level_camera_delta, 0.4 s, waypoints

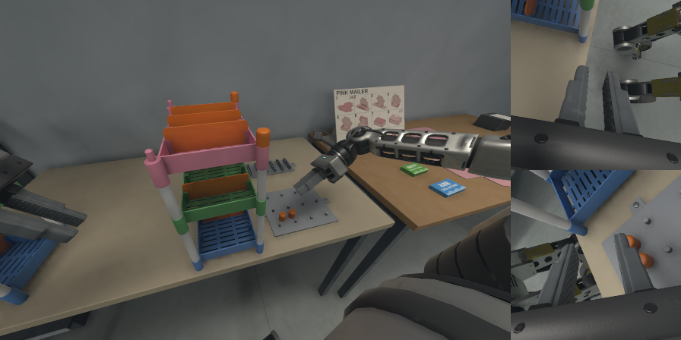R 128 337 357, -76 58 -29, 4 49 87, 36. L -260 204 141, 55 82 16, 27 1 -96, 16. Base. Head -30 37. Camera 470, 0 61 80, 100 0 0

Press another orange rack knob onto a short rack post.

R492531500541469495500 L500500500 B500500500
